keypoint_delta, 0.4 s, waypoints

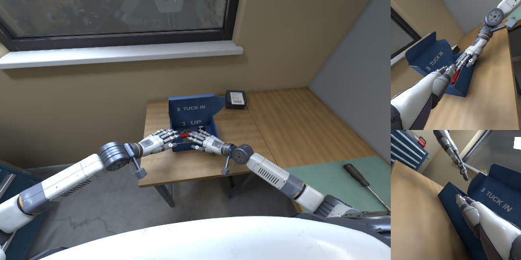R 34 636 366, -39 87 29, -75 -48 45, 30, tips 55 104 75, 27 143 97, 4 153 102, -17 142 101, -40 125 83. L -144 558 307, 18 96 19, -65 26 -72, 29, tips 55 -104 74, 27 -144 97, 4 -153 102, -18 -145 97, -40 -122 85. Base. Head -7 52. Camera 1502, 0 79 62, 100 0 0

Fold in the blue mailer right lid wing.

R543450504512506484502507487i500501499m500500500r499503496l500500499 L505503502503498504497500498i500499499m500501501l500500499 B500500500
